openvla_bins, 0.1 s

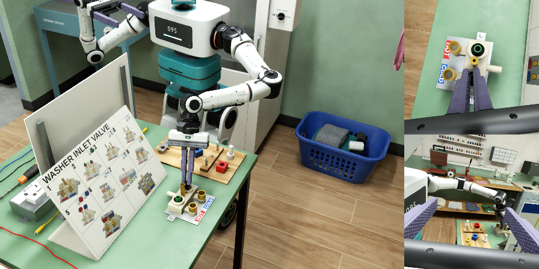R -284 -447 1564, 80 44 -40, -58 45 -68, 128. L -52 154 1350, -6 98 18, -99 -8 12, 7. Base. Camera 992, 0 -81 -59

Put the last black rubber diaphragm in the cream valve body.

128 128 128 128 128 128 255 129 129 129 128 128 128 10 128 128 128
